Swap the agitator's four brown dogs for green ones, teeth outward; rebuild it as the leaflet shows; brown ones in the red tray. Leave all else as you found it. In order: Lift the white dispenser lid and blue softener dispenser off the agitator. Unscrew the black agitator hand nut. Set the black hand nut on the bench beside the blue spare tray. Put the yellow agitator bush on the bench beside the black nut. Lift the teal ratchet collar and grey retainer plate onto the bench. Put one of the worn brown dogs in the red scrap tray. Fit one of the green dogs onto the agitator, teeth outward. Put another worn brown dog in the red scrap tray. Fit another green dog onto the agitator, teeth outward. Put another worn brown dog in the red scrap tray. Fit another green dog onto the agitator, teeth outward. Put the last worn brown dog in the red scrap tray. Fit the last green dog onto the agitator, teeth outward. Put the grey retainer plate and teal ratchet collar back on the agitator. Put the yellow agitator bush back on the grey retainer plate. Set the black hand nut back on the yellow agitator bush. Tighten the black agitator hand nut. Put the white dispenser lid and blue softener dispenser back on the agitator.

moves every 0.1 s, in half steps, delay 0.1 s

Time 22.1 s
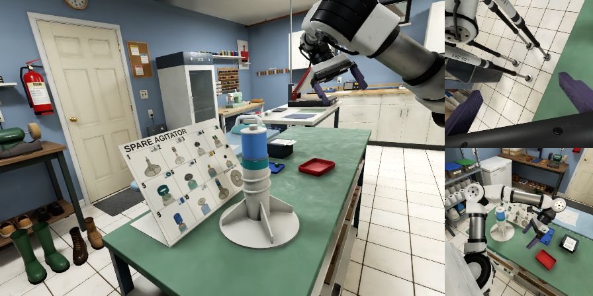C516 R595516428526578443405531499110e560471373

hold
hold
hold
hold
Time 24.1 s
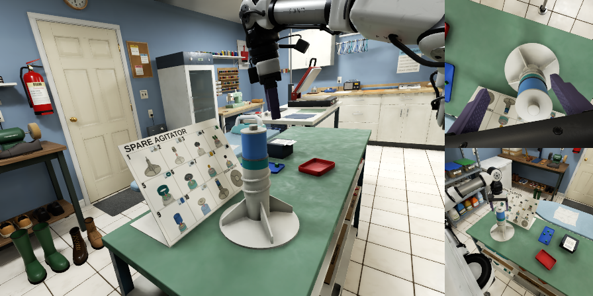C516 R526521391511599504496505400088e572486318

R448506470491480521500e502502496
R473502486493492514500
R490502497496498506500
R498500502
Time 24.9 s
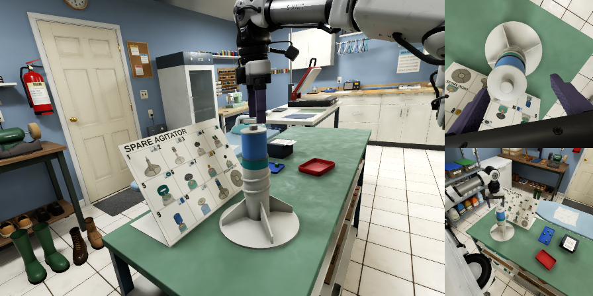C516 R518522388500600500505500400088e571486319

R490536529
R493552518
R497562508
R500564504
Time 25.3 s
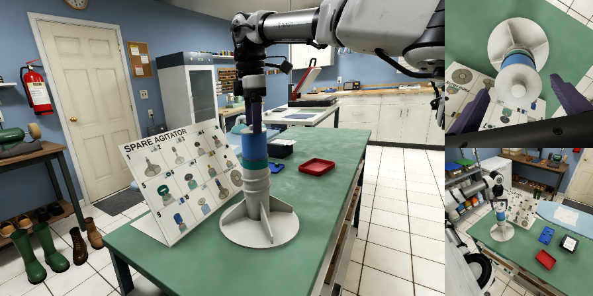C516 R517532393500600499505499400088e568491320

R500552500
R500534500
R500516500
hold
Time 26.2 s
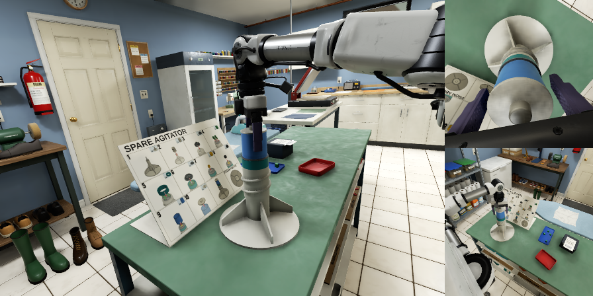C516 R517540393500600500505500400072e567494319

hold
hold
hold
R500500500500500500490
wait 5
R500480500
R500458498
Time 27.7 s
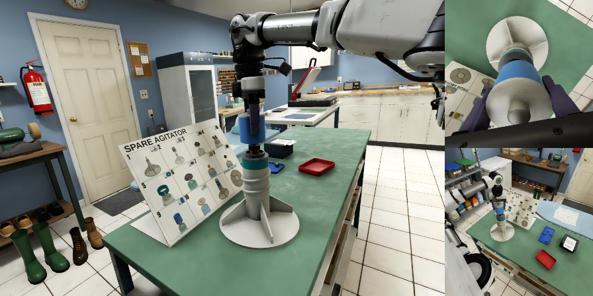C516 R514527390500600500505500400066e568490320

R439508428e507510486
R426518411
R420526402
R422532405500500502500
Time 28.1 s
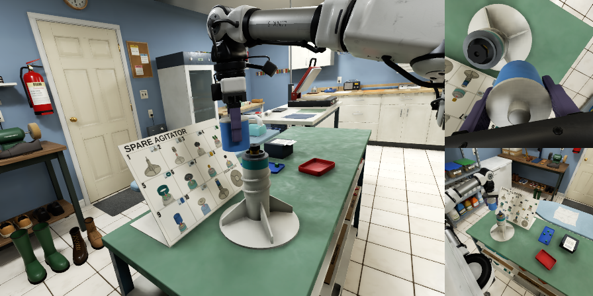C516 R500530373501600500505500400066e569493318

R430552415
R441572428
R459598451
R476616472
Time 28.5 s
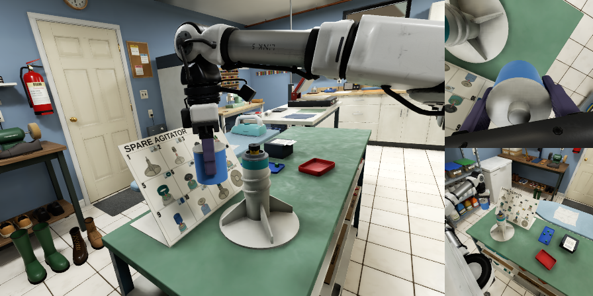C516 R488545358500600500505500400066e567502316

R489628489
R496630498
R500628500
R502622502
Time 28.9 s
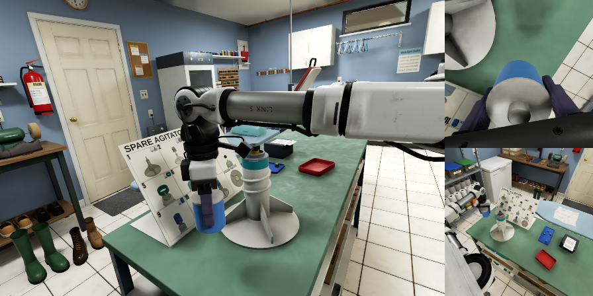C516 R486571356500600500505500400066e566515314

R502606500
R500586500
R500560500
R500538502
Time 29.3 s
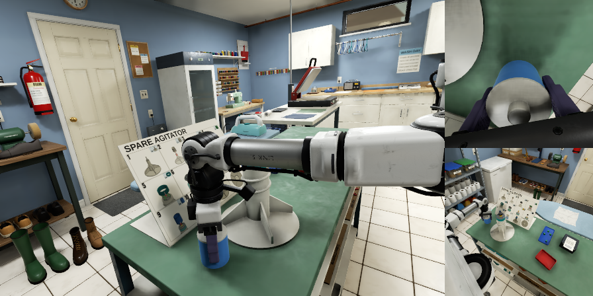C516 R487590356500600500505500400066e566524313

R500518500
hold
hold
R500500500
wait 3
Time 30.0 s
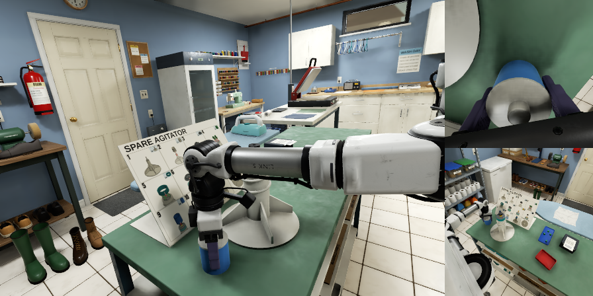C516 R487592356500600500505500400066e566525313

hold
hold
hold
hold
R500500500500500500522
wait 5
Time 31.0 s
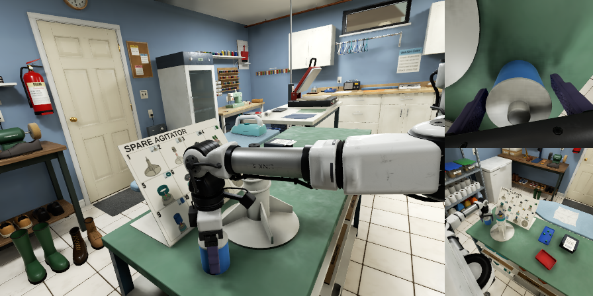C516 R487592356500600500505500400088e566525313

R500496500
R500482500
R500460500
R500430498
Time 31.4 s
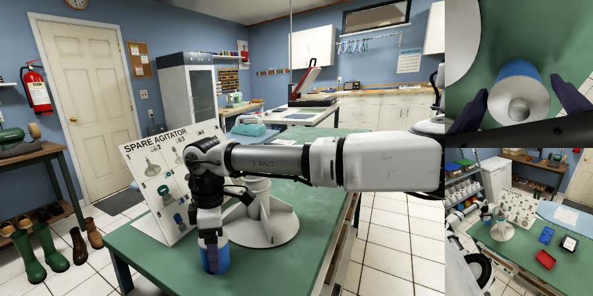C516 R486588356500600500505500400088e566523313

R500406498
R500388500
R502380500
R502376500
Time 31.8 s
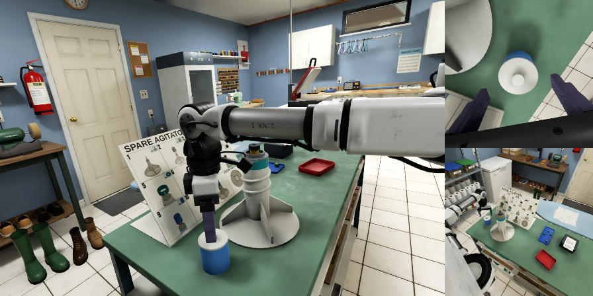C516 R487566356499600500505500400088e567512314

R504376504500500500495
R513384517500502500500
R526396534500506498484
R544418555500512498500
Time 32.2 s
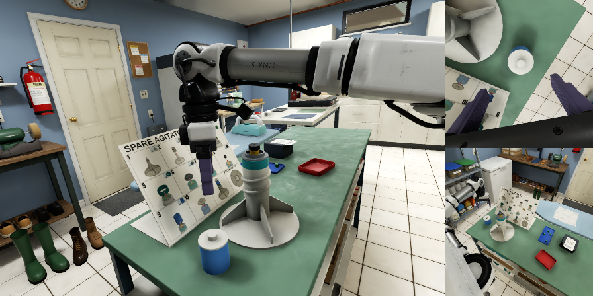C516 R489542360499600500503500400074e568500316

R559442572500516500485
R570466585500518500500
R576480591500520500488
R576488593500520498500
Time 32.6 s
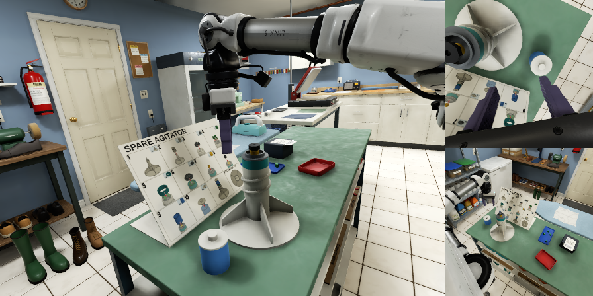C516 R503533376499600500490500400047e569494317

R572492587500518498494
R557502570500514500500
R543514551500510500500
R524528530502506498500
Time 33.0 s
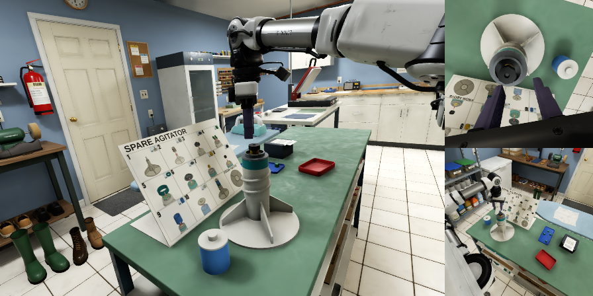C516 R516533391499600499480499402041e568493319

R511534513
R502524504
hold
R500500500
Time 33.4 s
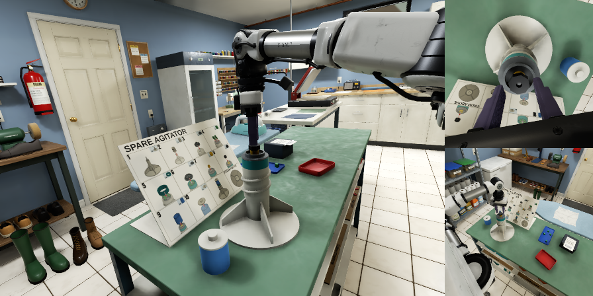C516 R517537393500600500479500402041e567495319

hold
R500502500
R500512500
R500520500500502500500
R500522498
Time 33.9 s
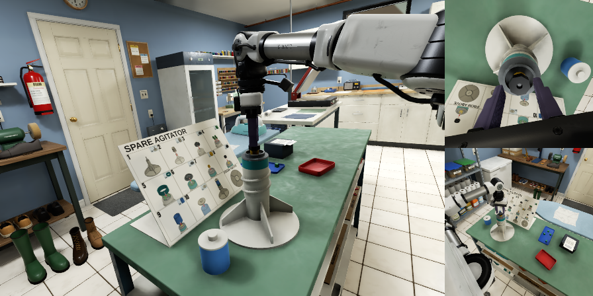C516 R517540393500600500479500402041e567497318

R500516498
R500508500
hold
R500500500500500500484
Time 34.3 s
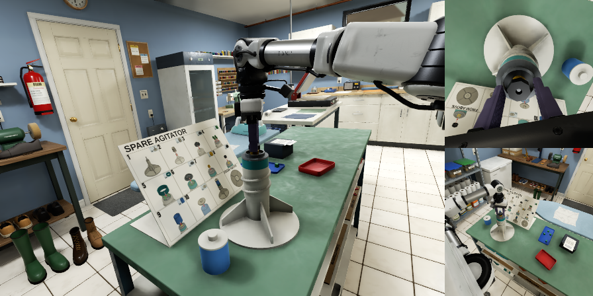C516 R517542393500600500478500402041e567498318

R500500500
hold
hold
hold
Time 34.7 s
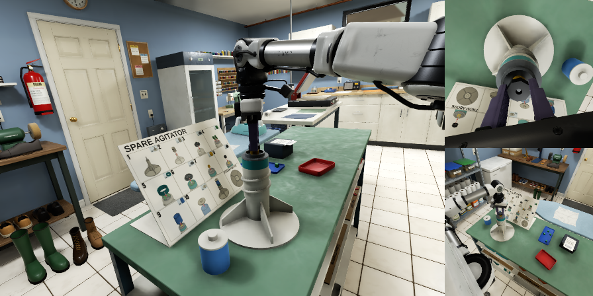C516 R517542393500600500478500402029e567498318

hold
R500502500500500500495
R500504500500496500500
R500504500500476500500
R500504500500452500500
R500504500500428500500
R500504500500410500500
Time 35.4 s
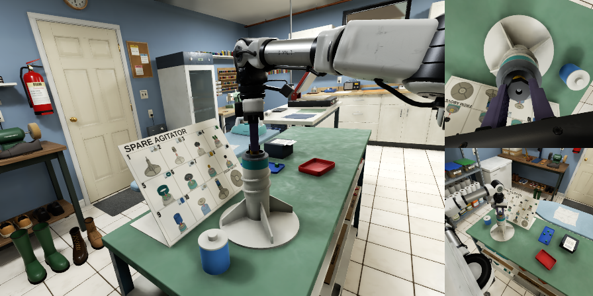C516 R517542393500600500500500400029e567495318

R500502500500398500500e512466503
R500500500500394500500
R500500500500406500500e506484502
R500500500502418500500e500506498
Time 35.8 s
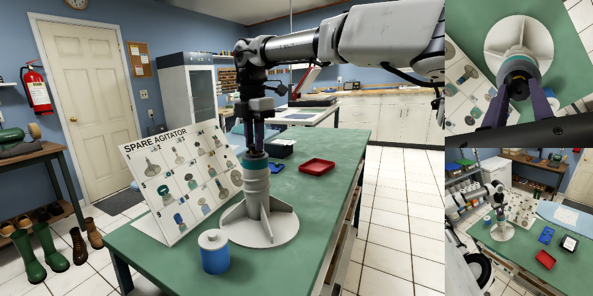C516 R517542393500600500566500425029e569490319

R500500500502410500500
R500500500502396500500e500504498
R500500500500388500500e500502498
R500500500502386500500e498506498
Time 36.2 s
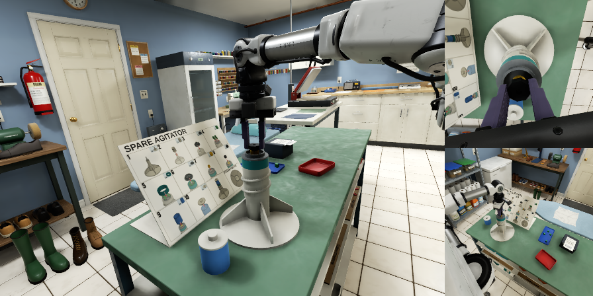C516 R517542393500600500599500483029e569490319

R500500500502384502500e500502498
R502500500500386502500
R502500500500386500500e502500498
R502500500500386500500
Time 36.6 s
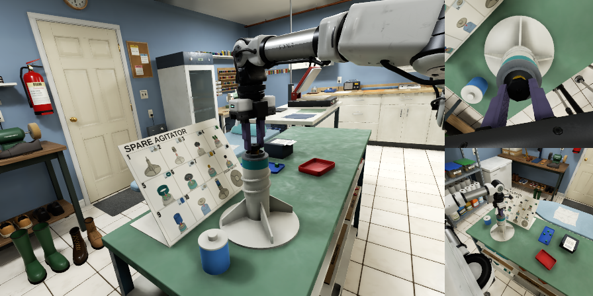C516 R517542393500600500579500561029e569490319

R500500500500386500500e500504498
R502500500502384500500e500504496
R502500500502384502500e502498498
R502500500502386500500e500504498
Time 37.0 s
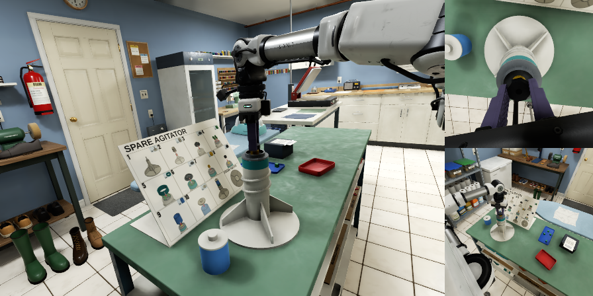C516 R517541393500600500509500600029e569489319

R502500500502386500500
R502500500502386500500e498508498
R502500502502386500500e498504500
R500500502502386500500e496506500
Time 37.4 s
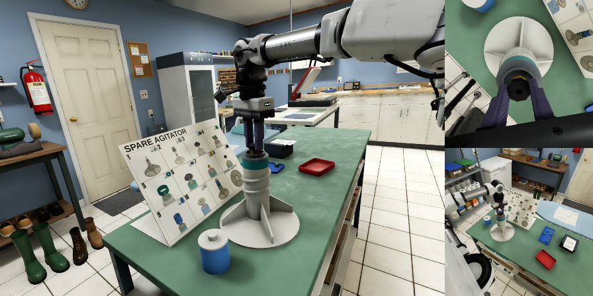C516 R517541392500600500433500574029e569490319

R500500502502386500500e500502498
R500500502502388500500
R500500502502404500500e506484502
R500500502502424500500e498508498
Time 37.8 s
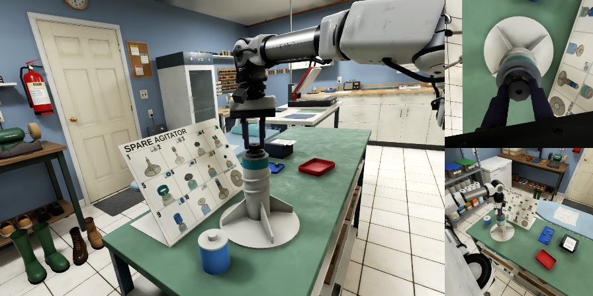C516 R517541392500600500400500504029e570488319

R500500502502456500500
Re496514496
hold
hold
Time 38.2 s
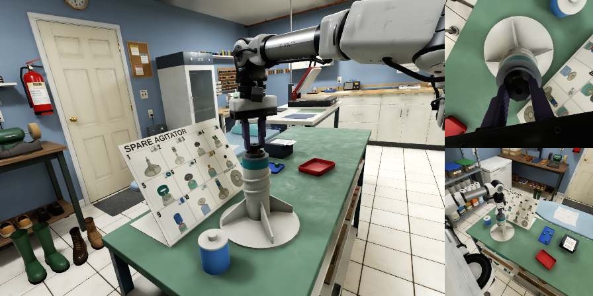C516 R517541392500600500403500477029e569490319

R500500502500500502510
R500500502500500502508
hold
hold
